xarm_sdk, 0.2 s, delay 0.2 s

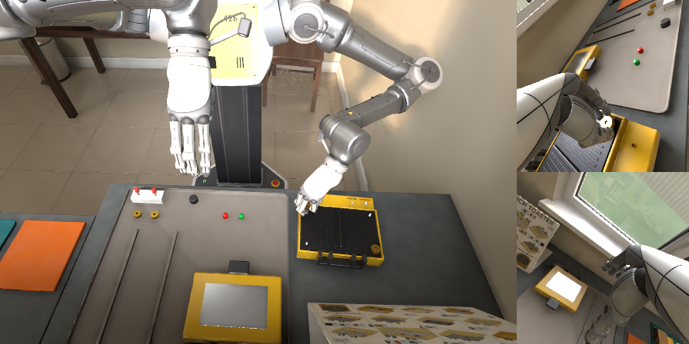R 560 38 443, 0 0 -100, 100 0 0, 104, tips 9 -10 133, 25 112 135, 7 113 135, -11 113 131. L 439 272 76, -1 0 -100, -71 71 0, 21, tips 15 -32 135, 25 -68 136, 7 -69 136, -11 -45 64. Base. Camera 949 150 836, -64 -3 -77, -4 100 0
right.set_servo_cartesian([560.5, 38.3, 442.7, -179.9, 0.1, 90.0])
right.set_gripper_position(850)
right.move_thumb(8.8, -10.0, 133.1)
right.move_index(24.9, 112.2, 134.9)
right.move_middle(6.5, 112.7, 135.3)
right.move_ring(-11.4, 113.1, 131.3)
left.set_servo_cartesian([438.5, 272.4, 75.8, 179.8, -0.4, -135.0])
left.set_gripper_position(172)
left.move_thumb(15.4, -31.6, 134.7)
left.move_index(25.3, -68.2, 135.8)
left.move_middle(7.2, -69.4, 135.8)
left.move_ring(-10.5, -44.6, 63.8)
base.move(0.0, 0.0, 0.0)

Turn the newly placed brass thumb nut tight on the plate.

right.set_servo_cartesian([561.3, 37.9, 442.5, -179.9, 0.1, 90.0])
left.set_servo_cartesian([440.1, 272.8, 75.1, 180.0, -0.1, -80.2])
left.set_gripper_position(227)
left.move_thumb(14.4, -27.9, 134.7)
left.move_index(24.3, -71.1, 135.9)
left.move_middle(7.2, -73.4, 135.9)
left.move_ring(-10.5, -43.6, 67.8)
